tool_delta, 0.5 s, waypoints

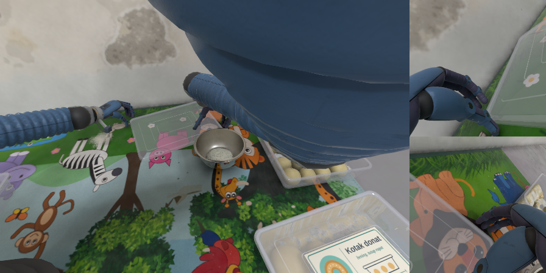R -3 539 671, -20 98 3, 90 18 40, 116, tips 15 -27 139, 23 111 142, 6 111 142, -10 112 137. L -379 535 729, 21 88 43, -37 48 -79, 34, tips 15 -17 144, 23 -66 142, 6 -65 142, -10 -66 137. Camera 572, -3 67 74, 100 5 0

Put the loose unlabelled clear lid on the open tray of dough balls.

R501500500500500500500t500500501i500500500m500499500r500500500 L500503505500499500501t500501500i500501500m500500500r500500500
